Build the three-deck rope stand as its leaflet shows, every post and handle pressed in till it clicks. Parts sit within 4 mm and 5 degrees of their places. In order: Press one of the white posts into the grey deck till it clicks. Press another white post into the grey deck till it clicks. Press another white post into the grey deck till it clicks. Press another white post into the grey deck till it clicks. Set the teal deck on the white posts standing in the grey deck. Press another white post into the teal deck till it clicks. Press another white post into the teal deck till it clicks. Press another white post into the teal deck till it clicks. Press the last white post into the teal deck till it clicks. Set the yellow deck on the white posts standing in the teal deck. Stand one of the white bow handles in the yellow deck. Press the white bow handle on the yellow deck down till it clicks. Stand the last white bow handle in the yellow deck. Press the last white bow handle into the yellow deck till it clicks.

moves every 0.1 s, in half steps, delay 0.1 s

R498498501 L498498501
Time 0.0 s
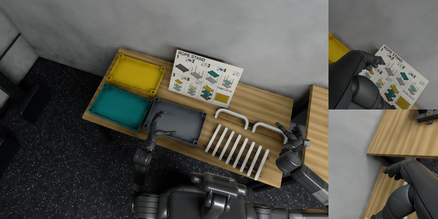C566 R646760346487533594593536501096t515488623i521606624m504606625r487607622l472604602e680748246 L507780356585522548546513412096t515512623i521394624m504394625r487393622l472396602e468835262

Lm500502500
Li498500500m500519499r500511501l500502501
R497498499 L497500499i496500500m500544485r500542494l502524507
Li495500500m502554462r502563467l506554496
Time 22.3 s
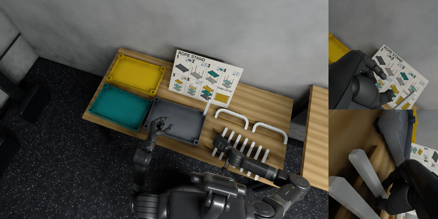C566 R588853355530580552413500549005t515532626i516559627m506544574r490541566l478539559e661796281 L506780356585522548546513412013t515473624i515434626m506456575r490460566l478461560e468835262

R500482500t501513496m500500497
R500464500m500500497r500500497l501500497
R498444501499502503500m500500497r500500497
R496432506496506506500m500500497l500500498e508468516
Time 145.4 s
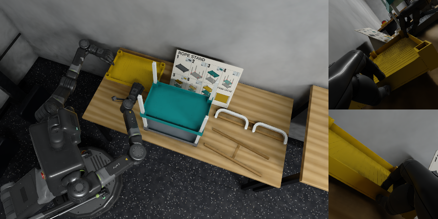C566 R456842442519582553527443578000t515538623i517552624m507545562r490543556l478541551e463812320 L407843489554582481423558527000t515463623i517449624m507455563r490457556l478458551e342829435

R484396478e525440498 L483394476
R477364470e528424494 L476364468
R470354464e523418494 L471352461t505471486i505524487
R470348462e520412495 L469350460
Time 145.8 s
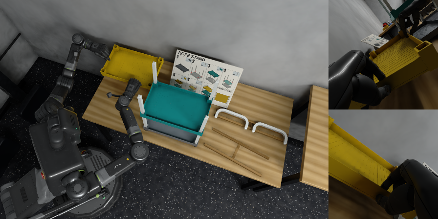C566 R453821437519582554527443577000t515538623i517552624m507545562r490543556l478541551e468801319 L403821484554582481423557527000t515463623i517449624m507455563r490457556l478458551e338827436

R467350461e513412495 L469350460e472448523
R470354462e507414495 L468354458e464436525
R470352462e501412496 L470354458
R473358459e496416495 L475360458497500499500
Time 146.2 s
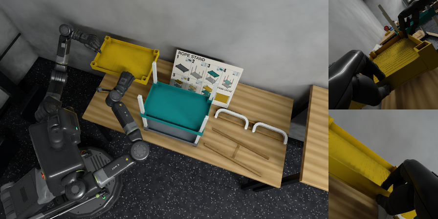C566 R447791430519582554527443577000t515538623i517551624m507545562r490543556l478541551e471783317 L397791476554582481423557527000t515463623i517449624m507455563r490457556l478458551e332816440

R477362459501498502500e493420492 L478366457
R483368457e492426488 L484370455
R488370455e490428484 L490372453
R498378452 L500380451
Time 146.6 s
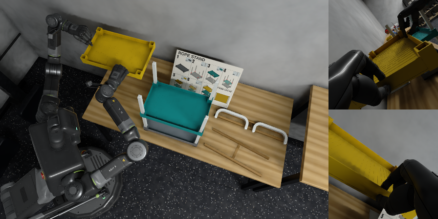C566 R443764422518583553527444578000t515538623i517551624m507545562r490543556l478541551e471766315 L393764468553582481422557527000t515463623i517449624m507455563r490457556l478458551e330801445

R505382449 L507384447
R519388445 L519388440
R533394437 L532392436
R554402430t505528487i505476487 L555400427499500498500
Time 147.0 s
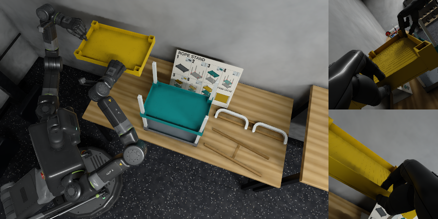C566 R445741411518583553527444578000t514538623i517551624m507545562r490543556l478541551e470754309 L395742457553582481422557526000t515463623i517449624m507455563r490457556l478458551e335787447

R572410421500500500500e513468440 L571408418
R583416416 L581416412t506471486i505523488
R584418413501498502500 L585420410499500496500
R586426412 L587426410
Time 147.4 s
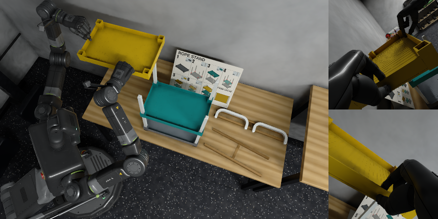C566 R459724395518583553527444578000t515538623i517552624m507545562r490543556l478541551e472747297 L409724441553583481421556526000t515463623i517449624m507455563r490457556l478458551e350773447

R590436413 L591436410
R600458416 L601458413497500499500
R610484421 L609482419
R618508431501500502500 L618506426
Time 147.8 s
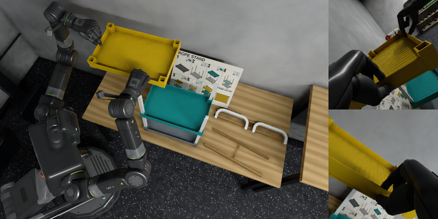C566 R478713378517583553527445579000t514538623i517552624m507545562r490543556l478541551e475747286 L428714424552583480421556525000t515463623i517449624m507455563r490457556l478458551e366762443

R622520436e522534454 L620520432
R624532437 L623530435
R624538437 L625538434499498498500
R620546443 L620544438
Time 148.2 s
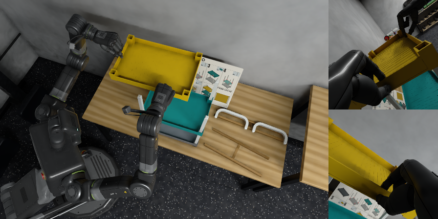C566 R504718365516584552528445579000t514538623i517552624m507545562r490543556l478541551e479753277 L453719410552583480421556525000t515463623i517449624m507455563r490457556l478458551e380763437

R609550449500498500500 L610550444
R582550462t507528487 L581548461
R553544477 L553542475497500497500
R524530489 L525530487
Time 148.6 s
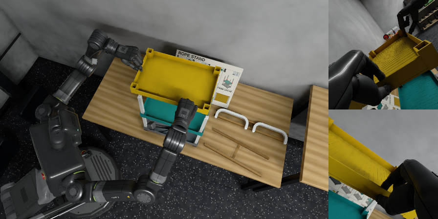C566 R524729355515584552527446580000t515538623i517552624m507545562r490543556l478541551e482761272 L473729400552583481420555525000t515463623i517449624m507455563r490457556l478458551e392768432

R509518497 L511518494
R500508500
hold
hold
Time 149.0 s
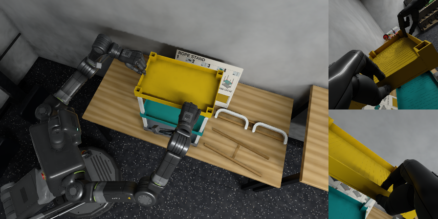C566 R526732353516584552527446580000t515538623i517552624m507545562r490543556l478541551e483764270 L476732399552583480420556524000t515463623i517449624m507455563r490457556l478458551e393771432

hold
R497502503 L499502503
R495506504503500501500 L497504503
R495512504 L497510503499502498500
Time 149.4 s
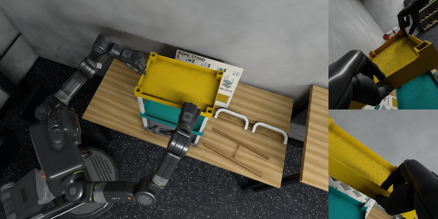C566 R526732353516584552527446580000t515538623i517552624m507545562r490543556l478541551e483764270 L476733399552583480420556524000t515463623i517449624m507455563r490457556l478458551e394771432

R495518504503502501500 L497512503t506470486i504522489
R495518504t506528486i505477488 L499516504501502497500
R495518504 L499514504
R495518504 L499516503
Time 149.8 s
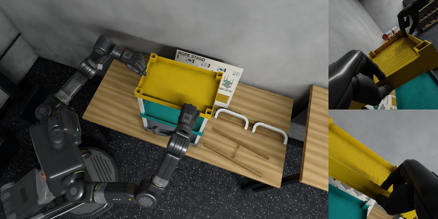C566 R526736354516584552528446579000t515538623i517552624m507545562r490543556l478541551e484767269 L476736400552583480421555525000t516462623i517449625m507455563r490457556l478458551e393774432

R497522503e502518489 L498518501
R497526503 L498524501
R497530503 L498528501
R495528504 L497526503
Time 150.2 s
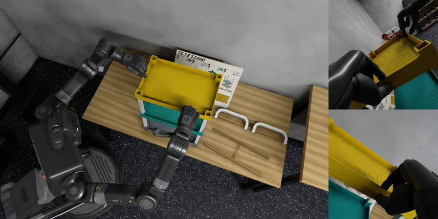C566 R526741354516584552528446579000t515538623i517552624m507545562r490543556l478541551e484770266 L476741400552583481421555526000t516462623i517449625m507455563r490457556l478458551e392777433

R495522504 L498518501
L498508501
R497506503
hold
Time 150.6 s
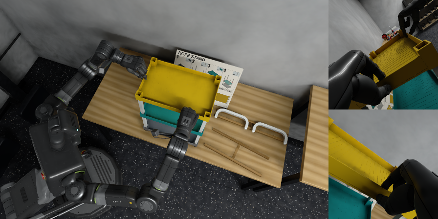C566 R526744354516584552528445579000t515539623i517552624m507545562r490543556l478541551e485773264 L476743400552583480421556526000t516462623i517448625m507455563r490457556l478458551e391780434

hold
Rt503514495i502487495 L500502500500500500500t503485494i501512495
Rt500499500i500499500 L500500500t500501500i500501500
R497504503i500501500 Li500499500
Rt500499500 L499500503t501501500i501499500
Rt501499499i500501499 Lt501501500i501498500
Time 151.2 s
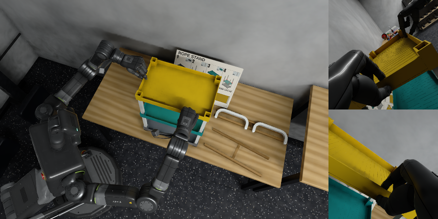C566 R526744354516584553528445579000t514537623i516554625m507545562r490543556l478541551e485773264 L476743400552583480421555526000t515465624i517447625m507455563r490457556l478458551e391780434

R499498503t501500500i500500499 Lt501502500i500497500
R499484503t501494500i499507500m500500502r500499502l500499501 L498496501500500500500t500508500i498489500m500502503r500502504l500501503
R498466501t502488501i499512501m500499505r500498504l500499503 L498492501t500510500m500501503r500501504
R497446499t501488501m500497506r500497505l501498506 L496488501t500507500i499492500m500501507r500502507l501502506
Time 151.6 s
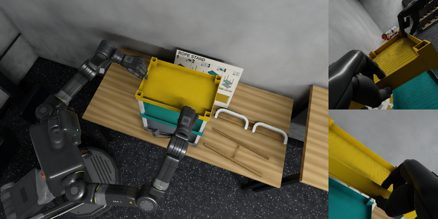C566 R526743354516584553528445579001t514534623i516556624m507545563r490543556l478541551e485773265 L476744400552583480421555526004t516468624i517442625m507456564r490458557l478458551e392780434

R499440496499500498500t500495501m500500505r500499506 L496486501t499501500i499497500m500500506l500501503
R500462483495500493500t500500501m500501504 L496480501m500500503r500500503l500500503
R504496464488498485500m499501504r500500504l500500502 L497476499m500500502r500500502l500500502
R510536437481496475500m499500502r500500502l500500502 L497472499m500500502r500500502
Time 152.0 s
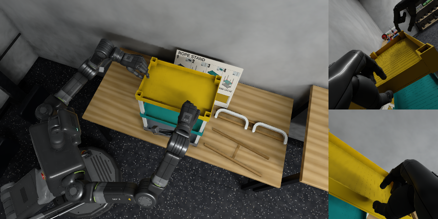C566 R526734353517584552527446579016t515525624i515567625m507544570r490541563l479539557e484766269 L476741400552583480421555526013t515474624i515434625m507457570r490459563l478460556e392778434

R513566417475496466500t500501500m500500502r500500502 L497468499
R518586407476498462500m500500502l501500502e497558408 L497466499m500500502r500500501l501500501
R522592407476500462500e489558404 L497464499m499500502r500500501
R528594412477504466500e480558407 L498468501t500500501
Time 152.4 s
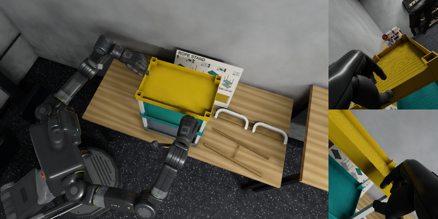C566 R530746337535585539515454588014t515526625i516567625m506544573r490541566l479539559e483773255 L476735400552583480421555526012t515473624i515434625m507457572r490459565l478460558e393773432

R536594415481508471500e474554414 L499470504l500501501
R546592420485516476500 L499472509499498498500
R554592424486522479500 L500476511
R559592426485524482500 L502478516497496497500
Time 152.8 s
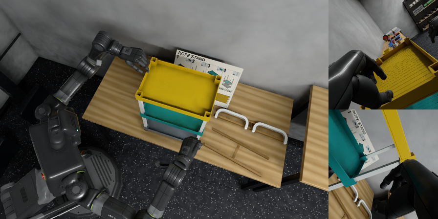C566 R538765319555580525511464592014t515526625i516567625m506544574r490541566l479539560e478784236 L476729401552583480421556525012t515473625i515434625m506457574r490459566l479461559e394768430

R560592424486522484500 L505476521497494497500
R557588422488520485500 L505472526496492495500
R559588420488520483500 L506468530496492495500
R556588419486518484500 L508468533496492495500
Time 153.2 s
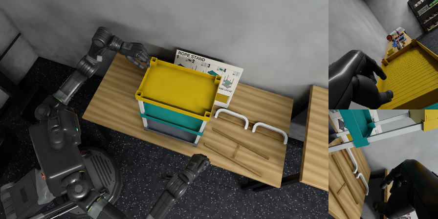C566 R552785302567574508522471593014t515526625i516567625m506544574r490541566l479539560e471791224 L478724405554582481421558521012t515473625i515434625m506457574r490459566l479461560e394765430

R556588419484516484500 L508470533496492495500
R555586417487518488500 L506472530496492495500
R555582415488524489500e486506484 L506472528498494494500
R553580416489532493500 L504476524498494494500
